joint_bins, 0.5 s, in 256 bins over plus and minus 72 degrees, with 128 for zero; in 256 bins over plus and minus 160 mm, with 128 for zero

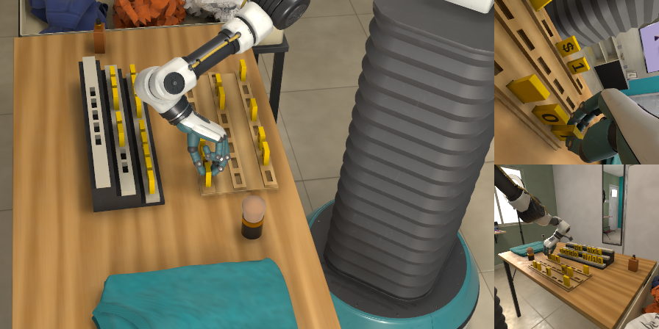R joints 36 24 41 58 -101 -156, 460 -337 54, 34 28 -90, -63 77 0, 8, tips 15 34 125, 24 57 126, 6 57 126, -10 40 65, -22 39 59. Torso joints 437. Base. Camera 1541 267 1322, -64 -30 -71, -48 87 6

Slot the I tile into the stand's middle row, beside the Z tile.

120 132 149 137 123 143 0 129 134 125 128 125 126 128 125 127 128 128 124 129 129 125 128 128 128 128
